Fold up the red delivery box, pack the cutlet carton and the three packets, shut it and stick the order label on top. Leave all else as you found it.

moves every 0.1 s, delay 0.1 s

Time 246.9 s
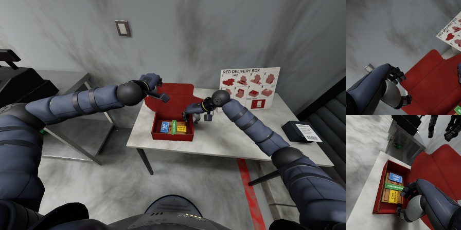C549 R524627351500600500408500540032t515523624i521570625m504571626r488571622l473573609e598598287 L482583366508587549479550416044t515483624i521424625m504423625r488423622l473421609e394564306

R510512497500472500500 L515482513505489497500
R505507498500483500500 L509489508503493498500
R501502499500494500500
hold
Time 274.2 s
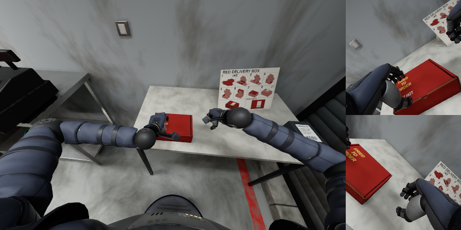C549 R549621343499600506493494600030t515524624i521569625m504569625r487570622l473572609e620585274 L490623342516593533490534407054t515488624i521418625m504418625r487417622l472415609e399580305

R503503504499500500500 L503503505 B544498444
B548497439
B546497443
B537498455
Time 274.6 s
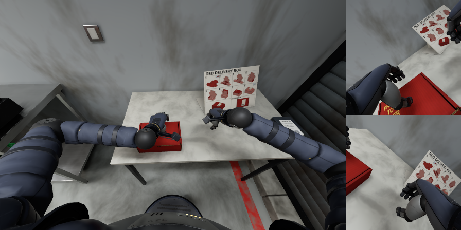C549 R550621342500600505493495600030t515524625i521569625m504569625r487570622l473572609e620585272 L490623341516593532490534406054t515488624i521418625m504418625r487417622l472415609e399580303

B524499472
R498498496
R497498496 L497498496
hold
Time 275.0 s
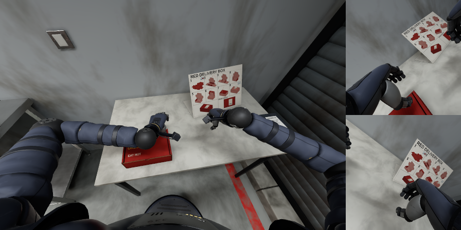C549 R549622342499600505493495600030t515524625i521569625m504569625r487570622l473572609e620585271 L490623341515594532490534406054t515488624i521418625m504418625r487417622l472415609e398580303

hold
L501501502
hold
hold
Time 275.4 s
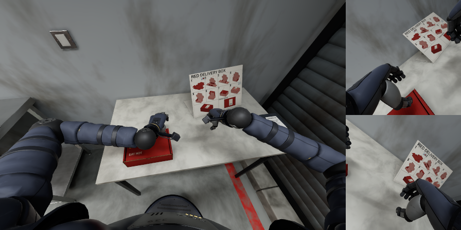C549 R549621343500600506493494600030t515524625i521569625m504569625r487570622l473572609e620585273 L490623341515593532490534407054t515488624i521418625m504418625r487417622l472415609e398580304

hold
R526501496507502497500
R554504495513503494500
R564505492515503494500
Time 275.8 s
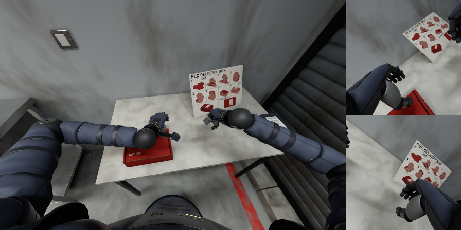C549 R554622342502600510494491599030t515524625i521569625m504569625r487570622l473572609e623584269 L490623341516593532490534407054t515488624i521418625m504418625r487417622l472415609e399580304

R563505492515504494500
R562505492515504493500
R561505494515503493500
R561505494515503493500
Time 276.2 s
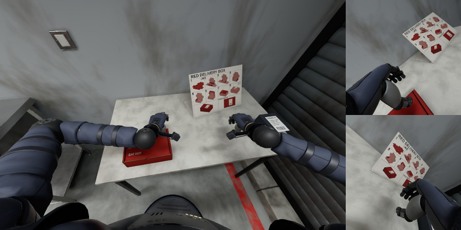C549 R582624340513594532497469595030t515524625i521569625m504569625r487570622l473572609e634572246 L489623342515593532490534407054t515488624i521418625m504418625r487417622l472415609e398580304

R562506493515504493500
R562506494515504493500
R562505494516504493500
R561505495516504493500
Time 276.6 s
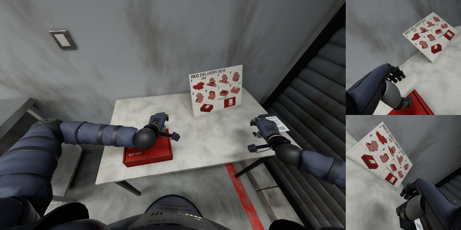C549 R610626338524583551498448586030t515524625i521569625m504569625r487570622l473572609e638559234 L490623342515593532490534407054t515488624i521418625m504418625r487417622l472415609e398580304

R561506495515504493500
R562506494515504493500
R562506494516503493500
R561506495516503493500
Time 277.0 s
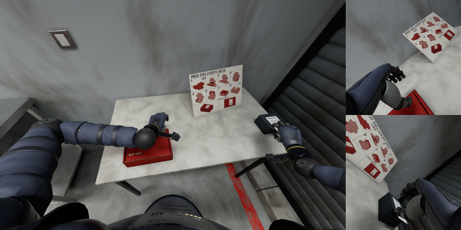C549 R638628336536566566496430572030t515524625i521569625m504569625r487570622l473572609e638557232 L490623341516593532490534407054t515488624i521418625m504418625r487417622l472415609e398580304

R556505496514503494500
R534503497508503496500
R511501499
hold
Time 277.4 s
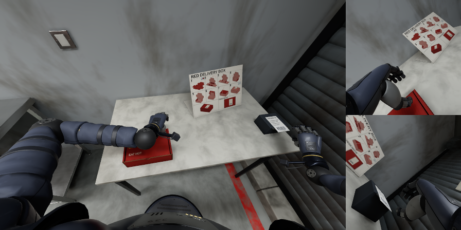C549 R660629334543549576492418557030t515524625i521569625m504569625r487570622l473572609e637565233 L489623341515593532490534407054t515488624i521418625m504418625r487417622l472415609e398580304

R499499500501500500500
hold
hold
hold
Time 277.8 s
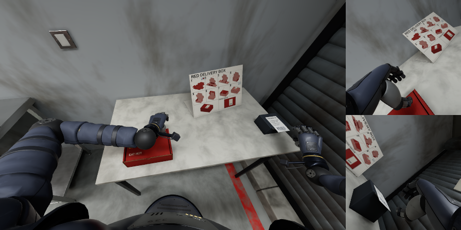C549 R661629334544548576492418556030t515524625i521569625m504569625r487570622l473572609e637566233 L490623342515593532490534407054t515488624i521418625m504418625r487417622l472415609e399580304

hold
R499516502507500501500e495524510
R498532505514501502500t500501499i500502500r500499500l500499500e487549517
R496530511512500502500t500501500i500499501m500499500
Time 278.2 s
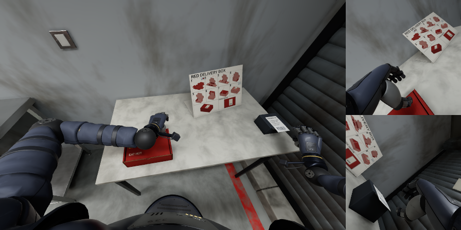C549 R661632335543545578492416553030t515524625i521569625m504569625r487570622l473572609e637569235 L490623342516593533490534407054t515488624i521418625m504418625r487417622l472415609e399580304

R497519515507500501500t500505500i500497500m500496500r500495500l500496500
R497508519t500504500i500496500m500495500l500495500
R496502519t500502500i500499500m500499500r500494500l500494500
R497500515t501507498i500496499m500499499l500495500
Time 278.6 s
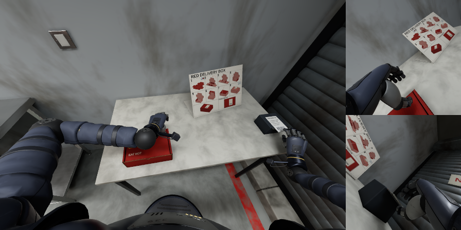C549 R659641341543535583494409542023t515528624i521567625m504566625r487566622l473569609e630586241 L490623341515593532490534407054t515488624i521418625m504418625r487417622l472415609e398580304

R499500508t500504500i500496500m500495500r500494500l500495500
R500500503i500496500m500496500r500494500l500495500
Rt499501501i500497501m500496501r500494500l500495500
Rt500503500i500496500m500496500r500494499l500494500
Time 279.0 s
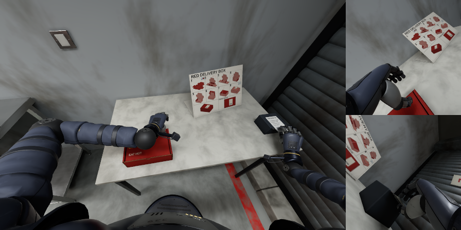C549 R659641345543536583494409542015t515532624i521563625m504562625r487559622l473562609e629587244 L490623341515593532490534407054t515488624i521418625m504418625r487417622l472415609e398580304

Rt500504500i500495500m500495500r500494499l500494500
Rt500504500i500494500m500495500r500495500l500494500
Rt500504500i500495500m500495500
Rt500504500i500495500m500495500
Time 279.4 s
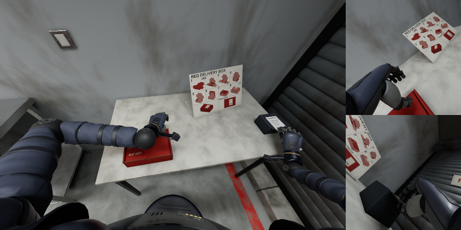C549 R659641346543536583494409542007t515536624i521558626m504557625r487552621l473555610e629587244 L490623341515593532490534407054t515488624i521418625m504418625r487417622l472415609e398580304

Rt500504500i500494500m500495500
Rt500501499i500498499m500500499r500498500l500498500
Rt501508497i499495497m500500499
Rt501514494i499492496m500499498
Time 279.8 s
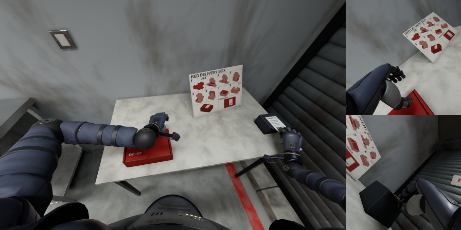C549 R659640345543535583494409542000t515538625i522554627m504552625r487551622l473552610e629587244 L490623342515593533490534407054t515488624i521418625m504418625r487417622l472415609e399580304

Rt501516494i499490496m500497499
Rt501513495
Ri499489496
Rm501496498
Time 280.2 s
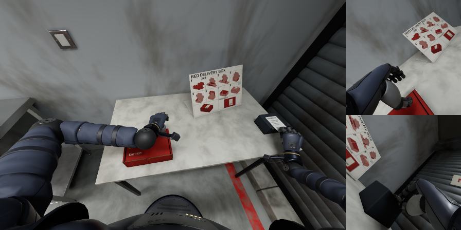C549 R659640346543535583494409542000t515542623i521555626m504552625r487549622l473551610e629587244 L490623342515593532490534407054t515488624i521418625m504418625r487417622l472415609e398580304

hold
R500500500
R500496500
R500490499
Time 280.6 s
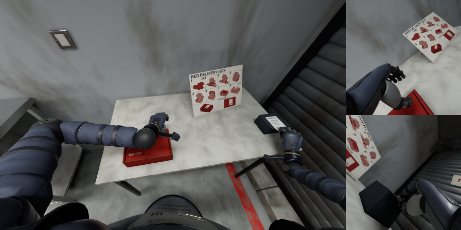C549 R659640346543535583494409542000t515542623i521555626m505552624r487549622l473551610e629587244 L490623342515593532490534407054t515488624i521418625m504418625r487417622l472415609e398580304

R500481498
R500472496
R500463496t501508497i499493497r500499500
R500457498t501506498i500494497
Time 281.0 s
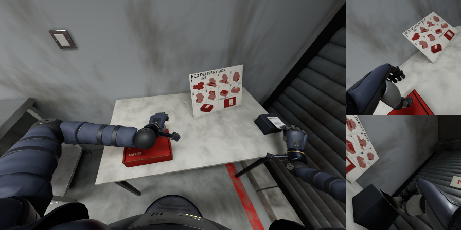C549 R659633345543536583494409542000t515542623i521553625m505552625r487549622l473551610e632581241 L490623341515593532490534406054t515488624i521418625m504418625r487417622l472415609e398580304

R500454499
R500458500
R500474500i499494498
R500491500
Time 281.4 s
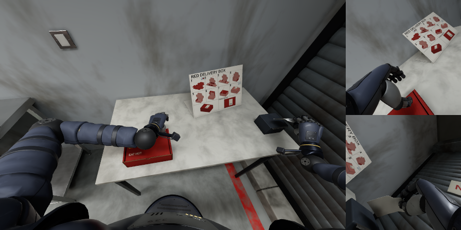C549 R659614344543536583494410542000t515542623i522553625m505552624r487548622l473551610e637566235 L490623341515593532490534407054t515488624i521418625m504418625r487417622l472415609e398580304

hold
hold
hold
B499500501
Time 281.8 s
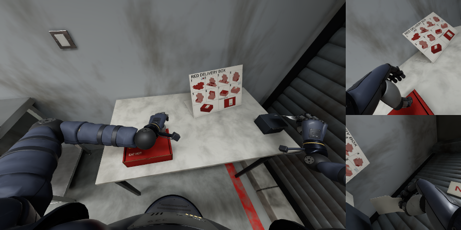C549 R659612344543536583494409542000t515542623i521553625m505552624r487548622l473551610e637564235 L490623341515593532490534407054t515488624i521418625m504418625r487417622l472415609e398580304

B492500510
B478499527
R498498499 L498499498 B465499541
B456499547
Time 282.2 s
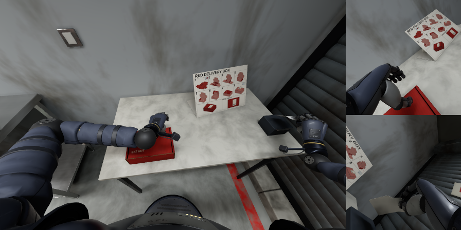C549 R659613344543536583494410542000t515542623i521553625m505552624r487548622l473551610e636564233 L489624341515594532490534406054t515488624i521418625m504418625r487417622l472415609e398580302

L498497495 B452498552
R500500499 B455499552
B464499542
R502502502 B477500527
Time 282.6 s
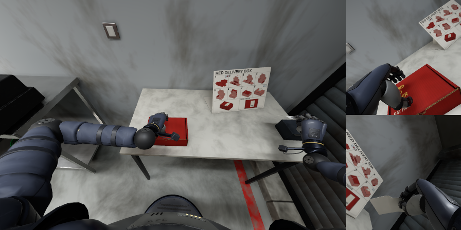C549 R659611345543535583494409542000t515542623i521553625m505552624r487548622l473551610e638565236 L489623342516593533490534407054t515488624i521418625m504418625r487417622l472415609e399580305

hold
R502502501 L502502503
R502503502
Rt502506498
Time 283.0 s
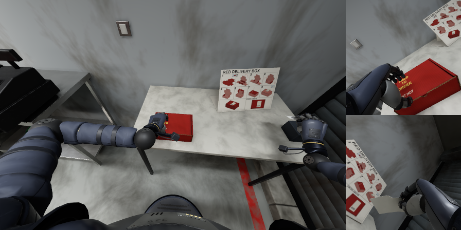C549 R659612344543535583494409542000t515542623i521553625m505552624r487548622l473551610e637564235 L490623342516593533490534407054t515488624i521418625m504418625r487417622l472415609e398580304

hold
hold
hold
hold
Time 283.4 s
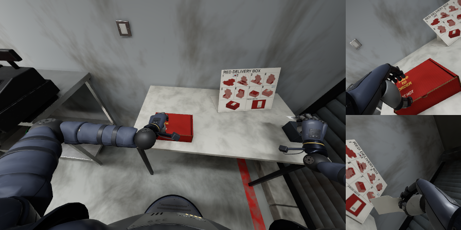C549 R659612344543535583494409542000t515542623i521553625m505552624r487548622l473551610e638564235 L490623342516593533490534407054t515488624i521418625m504418625r487417622l472415609e399581304

hold
hold
R474499502501501498500 L497499504499505501500t500495500i500505500m500505500r500505500l500505500
R449500506501501497500 L495498509498509503500t500488500i500512500m500512500r500512500l500512500
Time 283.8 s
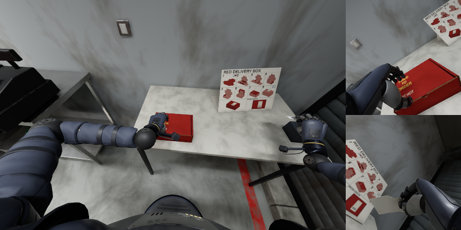C549 R659612344543536583494409542000t515542623i521553625m505552624r487548622l473551610e637564235 L489623341515593532490534407054t515488624i521418625m504418625r487417622l472415609e398580304

R440501507501501497500m500496497 L493498512498511503500i500512500m500512500r500512500l500512500
R441500507502501497500 L493499512498511503500t500497500i500502500m500501500r500506500l500505500
R441500507502501497500 L493499511498511503500t501488498i500506499m500503499r500504500l500503500
R441500507501501496500m500496498 L494498511498511503500t500499500i500501500m500501500r500502500
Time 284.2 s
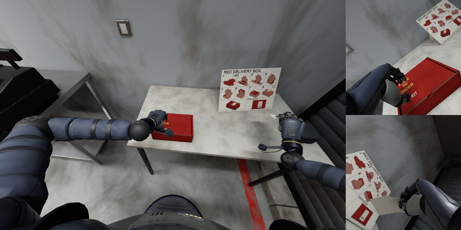C549 R635612347546532583491409540000t515542623i521553625m505552624r487548622l473551610e636570237 L487623346516595527474531408033t515477624i521429626m504429625r487429622l472427609e393575302

R441500507501501496500 L495498511498511503500t500491498i500507499m500505499
R442500507502501497500e486532517 L494498512498511503500t499503500i500501500m500502500
R442500507502501497500e483533520 L494498512498511503500t500495499i500503499
R441500507501501496500e479535520 L494498511498511503500t500504501i500498500
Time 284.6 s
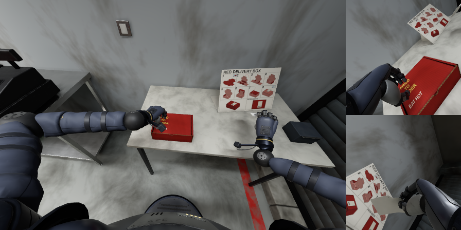C549 R609612350550528582487409539000t515542623i521553625m504552624r487548622l473551610e631583243 L485622351515596522458526413023t515471623i521433625m504432625r487431622l472429609e389568301

R441501507501501496500e475536521 L494498511498511503500
R442500506502501497500e471536522 L494499511498511503500i500498501
R442501507502501497500e467534523 L494499511498511503500
R441501507501501496500e464532524 L494498511497511504500
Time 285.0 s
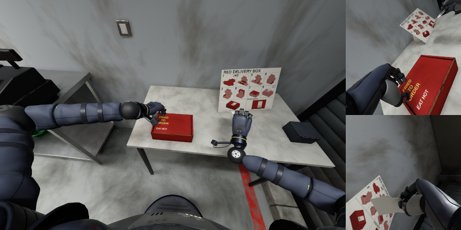C549 R584612353553524582483409537000t515542623i521553625m504552624r487548622l473551610e620599252 L482621356514598516442521421027t515474624i521432625m504432625r487431622l472429609e387561301

R442500507501501496500e461529523 L495498511497511504500
R442500507502501497500e458526523 L495498511498511503500
R442500506502501497500e455523523 L495498511498511503500
R441501506501501497500e453520522 L494499511498511503500e508480507
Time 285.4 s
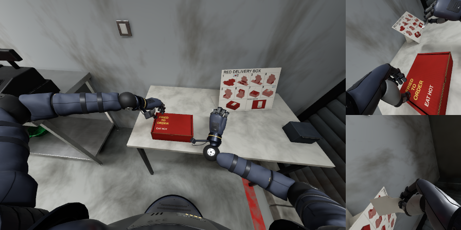C549 R558612356556519581479409536000t515542623i521553625m504552624r487548622l473551610e603613263 L480621360511599511429515431028t515475624i521432626m504432625r487431622l472429609e389553303

R442500507501501497500e451516521 L494498511498510503500
R442501507501501497500e450512519 L494498511498510503500
R442500506501501496500e448508518 L495499511498511504500
R441500506501501496500e447504516 L495499511498512504500
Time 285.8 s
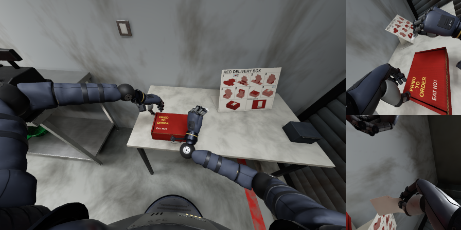C549 R532612359558515580476409535000t515542623i521553625m504552624r487548622l473551610e581620272 L477620365507600506418509443028t515475624i521432626m504432625r487431622l472429609e392547306

R442501507501501497500e445501515 L495498511498512503500
R446501506501501497500e448497512 L495498511498511503500
R467500503t502508497i499493497 L495499510498511503500
R490499501t502510497i499492497m500495498 L496499509498510503500
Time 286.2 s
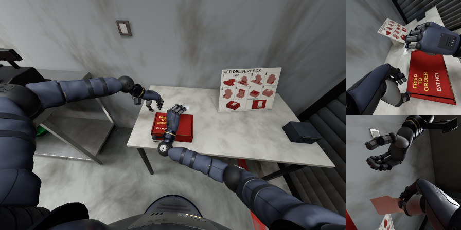C549 R507612362561510579471410534000t515542623i521553625m504552624r487548622l473551610e557620279 L475619370503600502409503458028t515475624i521432626m504432625r487431622l472429609e396551308

Rt502508497i500493497m500496498 L498499506499506502500
Rt501506498i500494497
Ri500494498m500497498 L500499500
L499499500500500500500
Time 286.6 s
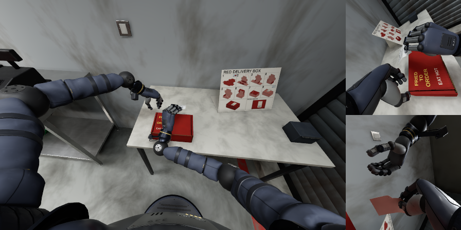C549 R504612362561510579471410534000t515541623i521553625m504551624r487548622l473551610e554620279 L473619373500600500406500467028t515475624i521432626m504432625r487431622l472429609e398553310

hold
hold
hold
hold
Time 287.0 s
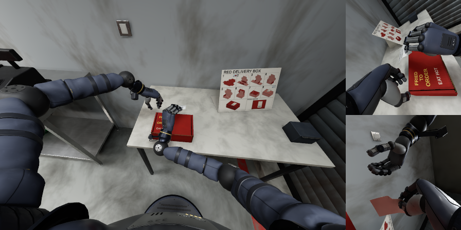C549 R504612362561510579471410534000t515541623i521553625m504551624r487548622l473551610e554620279 L473619373500600500406500467028t515475624i521432626m504432625r487431622l472429609e398553310

L501500499
R501501500
hold
hold
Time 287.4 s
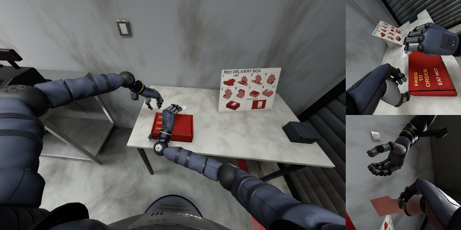C549 R505612362561510579471410534000t515541623i521553625m504551624r487548622l473551610e555620279 L473619373500600500406500467028t515475624i521432626m504432625r487431622l472429609e399553310

hold
hold
R499511494501499500500
R499521488 L503500500
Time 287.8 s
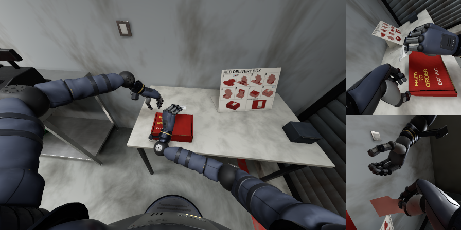C549 R505613362561510579471410533000t515541623i521553625m504551624r487548622l473551610e555620279 L473619373500600500406500467028t515475624i521432626m504432625r487431622l472429609e398553310

R498524481 L517501498
R498522477 L532502496
R499521478499500500500 L543504494e525495515
R500520483497500501500 L549506494e531494517
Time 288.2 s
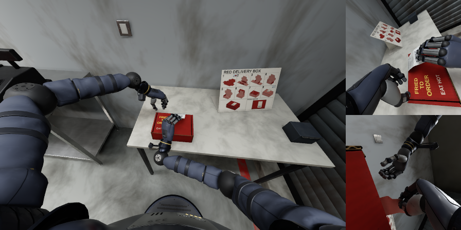C549 R504623354560509579470410533000t515541623i521553625m504551624r487548622l473551610e554623274 L483620372500600500406500467028t515475624i521432626m504432625r487431622l472429609e403553312

R499517488492500501500 L549509494
R499514491488500501500 L544513494
R499512494486500501500 L531518494
R499509496485500501500 L518521495
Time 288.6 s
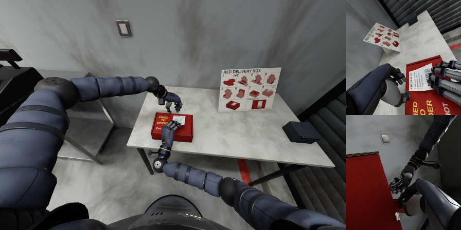C549 R503631348560521577472415544000t515541623i521553625m504551624r487548622l473551610e554626269 L503625369500600500406500467028t515475624i521432626m504432625r487431622l472429609e416552319

R499507498486500501500 L508521495
R500504499489500501500 L504520495
R500502499493500501500 L501516496e502504500
L500512498
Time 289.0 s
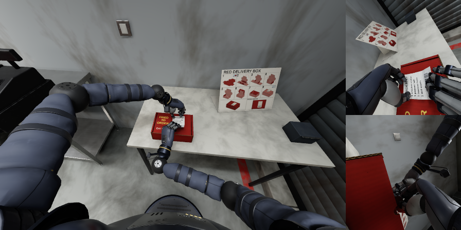C549 R503634347559536572473424560000t515541623i522553625m504551624r487548622l473551610e556627265 L507634367500600500406500467028t515475624i521432626m504432625r487431622l472429609e421557320

L500509499
L500508499
L499505499
hold
